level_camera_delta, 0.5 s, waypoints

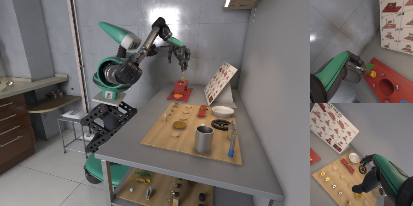R 135 118 1021, 5 100 0, 100 -5 -5, 79, tips 15 0 124, 24 93 126, 7 94 125, -10 40 66, -21 39 60. L 242 248 1487, 2 100 3, -64 3 -77, 7, tips 16 -36 124, 24 -59 125, 6 -57 124, -10 -43 56, -22 -42 51. Base. Camera 447, 0 35 94, 100 0 0

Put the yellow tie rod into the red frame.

R500500500500500500501t500500500i500501500m500501500r500500500l500500500 L500500502500604500493t502485495i498508497m500506497r500500500l501500500 B500500500
